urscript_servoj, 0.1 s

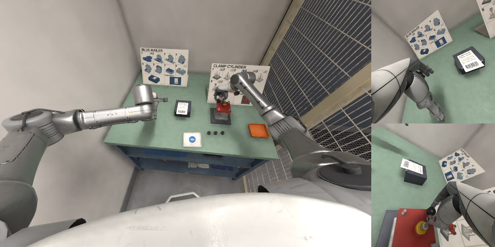R joints 35 40 -21 76 65 -67 -30, 725 -346 138, -1 -1 -100, 70 71 -1, 11, tips 16 32 133, 16 72 136, 7 47 72, -11 44 64. L joints 59 42 -77 112 28 -79 88, 644 81 208, 0 0 -100, -100 0 0, 104, tips 9 10 133, 25 -112 135, 6 -113 135, -11 -113 131. Torso joints 868. Base. Camera 130 -12 756, 57 -9 -82, -16 -99 0
servoj([0.6138, 0.6918, -0.3700, 1.3323, 1.1424, -1.1610, -0.5311]) # right
rq_move(228) # right
set_thumb([0.016, 0.032, 0.133]) # right
set_index([0.016, 0.072, 0.136]) # right
set_middle([0.007, 0.047, 0.072]) # right
set_ring([-0.011, 0.044, 0.064]) # right
servoj([1.0282, 0.7252, -1.3367, 1.9469, 0.4970, -1.3788, 1.5339]) # left
rq_move(0) # left
set_thumb([0.009, 0.010, 0.133]) # left
set_index([0.025, -0.112, 0.135]) # left
set_middle([0.006, -0.113, 0.135]) # left
set_ring([-0.011, -0.113, 0.131]) # left
set_torso([0.868])
set_base([0.000, 0.000, 0.0000])

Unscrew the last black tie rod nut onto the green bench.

servoj([0.5356, 0.6484, -0.3429, 1.4586, 0.8420, -1.1294, -0.1032]) # right
rq_move(227) # right
set_thumb([0.016, 0.032, 0.134]) # right
set_index([0.016, 0.071, 0.135]) # right
servoj([1.0300, 0.7276, -1.3348, 1.9519, 0.4998, -1.3819, 1.5342]) # left
set_torso([0.866])
set_base([0.000, 0.000, 0.0001])
